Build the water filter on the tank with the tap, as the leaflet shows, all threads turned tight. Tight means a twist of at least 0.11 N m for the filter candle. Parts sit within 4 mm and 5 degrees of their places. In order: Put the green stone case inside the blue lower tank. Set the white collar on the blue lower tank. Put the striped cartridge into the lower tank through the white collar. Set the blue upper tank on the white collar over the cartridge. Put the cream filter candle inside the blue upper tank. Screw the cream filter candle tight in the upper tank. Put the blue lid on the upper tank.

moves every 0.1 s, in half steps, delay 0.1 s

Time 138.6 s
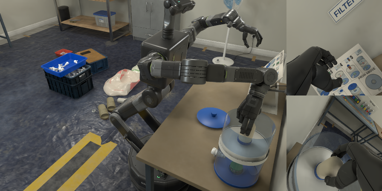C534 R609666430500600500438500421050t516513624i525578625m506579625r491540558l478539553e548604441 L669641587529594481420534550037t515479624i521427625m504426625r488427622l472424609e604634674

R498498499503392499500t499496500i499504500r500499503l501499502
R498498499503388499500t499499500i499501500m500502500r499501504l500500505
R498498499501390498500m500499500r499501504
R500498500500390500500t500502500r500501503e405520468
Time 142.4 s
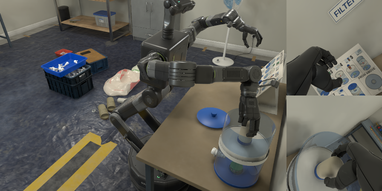C534 R609666430500600500508500400057t516510624i524582625m506583625r490542558l478541553e530604433 L669641587529594481420535550037t515479624i521427625m504426625r488427622l472424609e604633674

R500500500500390500500r500499503
R500498500500390500500r500500502l500500503e414532476
R500500500503398499500r500500502l500500502
R498498499503404499500
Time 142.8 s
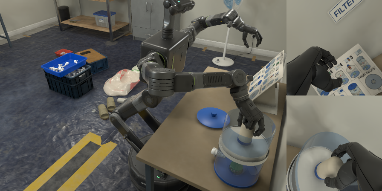C534 R610666430499600500576501435056t515511624i524582625m506583625r490540563l478540558e512610428 L669641587529594481420535550037t515479624i521427625m504426625r488427622l472424609e604633674

R499500497501426498500t500505500i500495500m500495500r500500503l501499502
R502500496501462498500
R501502498t500505500i500495500m500495500
R500500500t500499500i499496500m500495500
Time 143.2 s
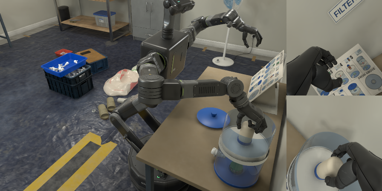C534 R610666430500600500596500472050t515513624i524578625m506579625r490540566l479539560e508614427 L669641587529594481420535550037t515479624i521427625m504426625r488427622l472424609e604633674

R498502499500520500500t501516498i499493499m500493498r500500499l500501499
R498504499500554500500t502533492i498485497m500486496r500500497l500500497
R498504499500580500500t504546484i498479494m499480492l501500497
R498504499500596500500t504544485i498478495r500500497l501500497
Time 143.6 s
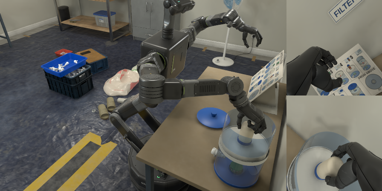C534 R610666430500600500586500450045t515516624i524576625m506577625r490540564l479539558e512611428 L669641587529594481420535550037t515479624i521427625m504426625r488427622l472424609e604633674

R499504497500606500500t505545484i498476494m499477492r500500497l501501497
R499504497499610502500t505542485i497477494m500478493e593466527
R497504497499612502500t504537489i497480496m500481495r500500497l500500498
R496504498499612502500t503530492i498484497m500485496l500500498
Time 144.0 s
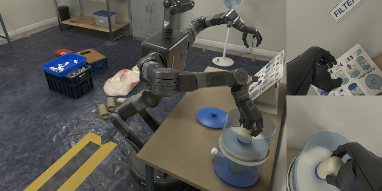C534 R610666430501600501539501408045t515516624i525576625m506577625r490540561l479540555e524607431 L669641587529594481420535550037t515479624i521427625m504426625r488427622l472424609e604633674

R496504498499612502500t503524495i498487498m500488497r500501497l500500498
R496504498499612502500t502518497i499490498m500490498l500501498e588506538
R496504500499604502500t501512498i499493499m500493499e580502541
R496502500501568503500t500505500i500498500m500498500r500499501l500500501
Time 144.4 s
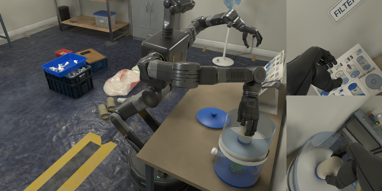C534 R609666429501600500461500408046t515516624i524576625m506577625r490541558l479540552e543605438 L669641587529594481420534550037t515479624i521427625m504426625r488427622l472424609e604633674

R497500501502526501500t500501500i500501500m500501500
R496498500t499500500i500501500m500501500
R496498500500492500500t500499500i500502500m500502500
R498498499500456500500t500498500i500502500m500502500
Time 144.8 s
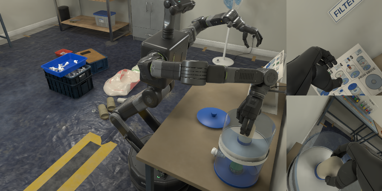C534 R609666429501600500436500423050t515514624i525578626m506579625r490540559l478540553e548605441 L669641587529594481420534550037t515479624i521427625m504426625r488427622l472424609e604633674

R498498499500416500500t500494500i500505500m500505500r500500501l500499501
R498496499502394501500t500495500i499505500r500501503l501499502
R498496499502390501500t500498500i499502500m500501500r500500504l501498503e413496465
R500498500501390498500t500502500r500500502
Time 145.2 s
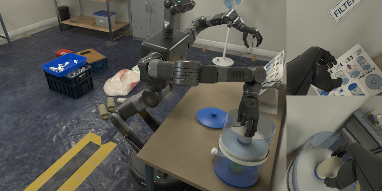C534 R609666429500600501489500401059t515509624i524583626m506583625r490540561l479539555e534604435 L669641587529594481420534550037t515479624i521427625m504426625r488427622l472424609e604633674

R500498500501390498500r500500502l500500502
R500498500501390498500r500500502e406528470
R500498500501390498500r500500502l500500501
R498500499502396501500r500500502l500500502
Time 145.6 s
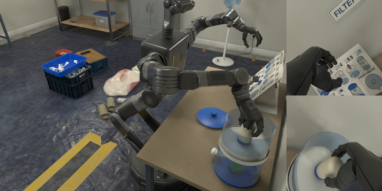C534 R610666430500600500563500423057t515511624i524582626m506582626r490540564l479538557e515609429 L669641587529594481420535550037t515479624i521427625m504426625r488427622l472424609e604634674

R498500499502404501500m500499500l500501502
R501498498501432498500t500505500i500495500m500495500e470520494
R501500498501466498500m500495500r500500501
Rt500505500i500495500m500495500
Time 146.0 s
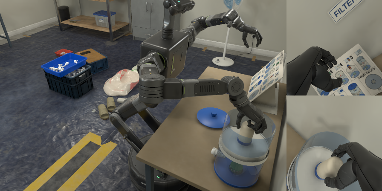C534 R610666430500600500595500470052t515513625i524580626m506579626r490540565l478539559e508613427 L669641587529594481420535550037t515479624i521427625m504426625r488427622l472424609e604634674

R500502500t500501500i500499500m500499500
R498502499500522500500t501518498i499492499m500491498r500501499l501500499
R499504497500556500500t502535491i498484497m499484495r500500497l501500497
R499504497500582500500t504545484i498478494m499478492
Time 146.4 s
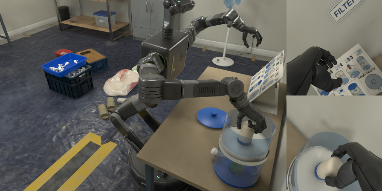C534 R610666430499600500594501467048t515514625i524577626m506577626r490540566l479539559e509613427 L669641587529594481420535550037t515479624i521427625m504426625r488427622l472424609e604634674

R499504497500598500500t504543485r500500497l501500497
R499504497500608500500t504544484i498476494m500476492r500500497
R499504497499612502500t503541486i497477495m500477493r500500497l500500498
R497504497499612502500t502535489i498481496m500481494r500500497l500500498
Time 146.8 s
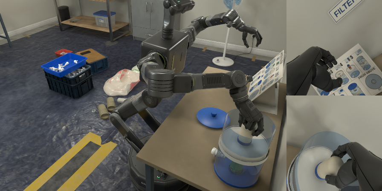C534 R610667430500600501555501416044t516517624i524576625m506577625r491540562l479539556e519608429 L669641587529594481420535550037t515479624i521427625m504426625r488427622l472424609e604634674

R496506498499612502500t502527493i498486497m499485496r500500497l500500498
R494506498499612502500t504520496i498490498m499488497l500501498e594494539
R496504500499612502500t507515498i498493499m499490498r499501498l500501498
R496504500499604502500t512512499i498496500m499492499e578502540
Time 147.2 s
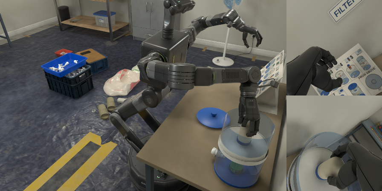C534 R610667429501600501479501402045t508516624i525574625m507578625r491540559l479540553e538605436 L669641587529594481420535550037t515479624i521427625m504426625r488427622l472424609e604634674

R497504501499564502500l500501499
R498504499500526500500t512520497i498492498m499488497r500502499
Rt509530493i498487497m499484495
Rt509538489i498482496m499480494
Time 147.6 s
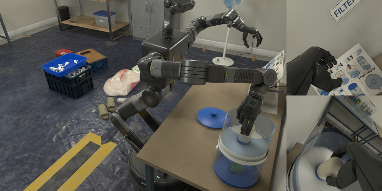C534 R609667430501600499436500423046t513515624i524575625m507577625r490541557l478541552e549605441 L669641587529594481420534550037t515479624i521427625m504426625r488427622l472424609e604633674

R496504498502502501500t509542486i498481495m499479493r500501499
Rt509541487
R498504499t508538489i497482496m499481494
Rt504519497i498491499m499490498
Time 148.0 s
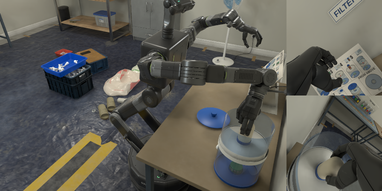C534 R609667430501600500436500423045t514516624i525574625m507576625r490543556l478541551e549605441 L669641587529594481420535550037t515479624i521427625m504426625r488427622l472424609e604633674

Rt500499500i499500500m500499500
Rt500499500i500501500m500501500
Rt500499500i500501500m500501500
Rt500499500i500502500m500502500
Rt500498500i500503500m500503500
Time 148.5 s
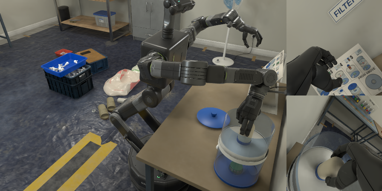C534 R609667430500600500436500424050t514512624i524577625m507579625r490543556l478541551e549605441 L669641587529594481420534550037t515479624i521427625m504426625r488427622l472424609e604633674

Rt501496500i500507500m500506500r500499502l500499503
Rt501497500m500504500r500498506
Rt501499500i500503500r500498506l501497504
Rr500499502l501499505
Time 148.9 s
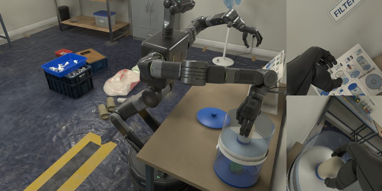C534 R609668430500600500435500424059t515509624i524583625m507583625r490541561l478540555e549606441 L669641587529594481420534550037t515479624i521427625m504426625r488427622l472424609e604633674

R498490499t500495500i500506500m500505500r500500502
R498478499m500506500r500500502e501484507
R498456499l500500502e498466514
R497432501t500501500i499499500m500499500r500500503e493458517
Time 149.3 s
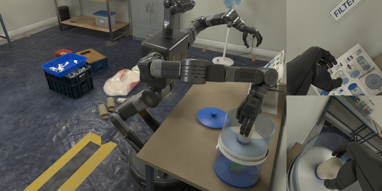C534 R609665430500600500435500424068t515505624i524588625m507588625r490540563l479539559e549604442 L669641587529594481420534550037t515479624i521427625m504426625r488427622l472424609e604633674

R496424509498496499500t501506500i499495500m500495500e490456518
R495428522498490499500i500495500e488448523
R495448541496482498500t500505500i500495500m500495500e483448523
R496470559493474495500t500501500i500499500m500499500
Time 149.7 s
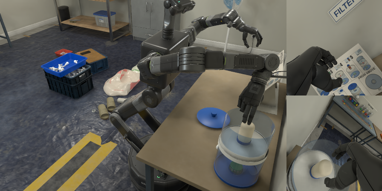C534 R609650433501600499439500421059t515510624i524584625m507584625r490540566l479539560e547595446 L669641587529594481420534550037t515479624i521427625m504426625r488427622l472424609e604634674

R494488576490468493500t500513499i500494500m499494499r500500499l500500499
R493494582491464492500t500502500i500497500m500498500r500500501l501500500
R493498586491462492500t501512499i500493500m500493499r500500499l500500499
R493500586491462492500t500496501i500501500m500501501r500500501l500500501
